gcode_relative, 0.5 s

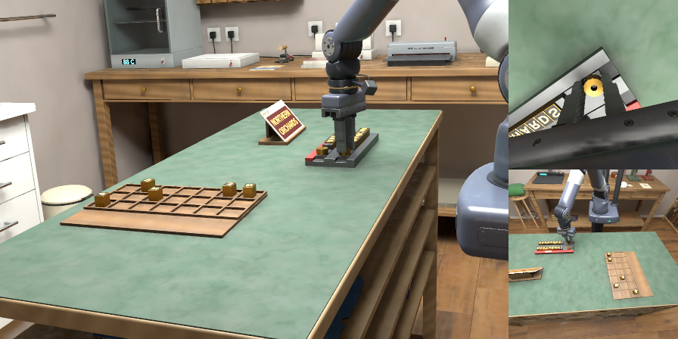R 473 -238 903, -2 1 -100, 24 97 1, 25. Base. Camera 13 1096 1243, 45 -86 -26, -89 -45 -6

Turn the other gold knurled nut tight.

G91 G1 X0.4 Y1.0 Z-0.2 A-0.1 B0.2 C-59.6 S0.2
